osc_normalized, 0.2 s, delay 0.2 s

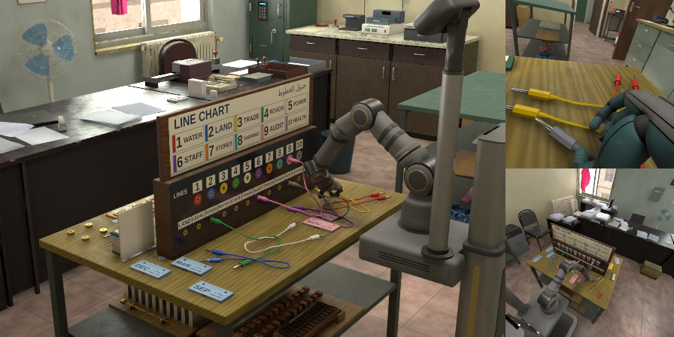R 514 -186 22, 45 -29 -84, -53 -85 0, 15, tips 14 20 91, 14 59 92, 6 37 62. Base. Camera -739 1845 942, 59 -74 -32, -79 -62 -1

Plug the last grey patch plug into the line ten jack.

[0.056, -0.044, -0.040, 0.000, 0.000, 0.000, 0.62, 0.000, 0.000, 0.000, 0.000, 0.000, 0.000, 0.000, 0.000, 0.000, 0.000, 0.000, 0.000]
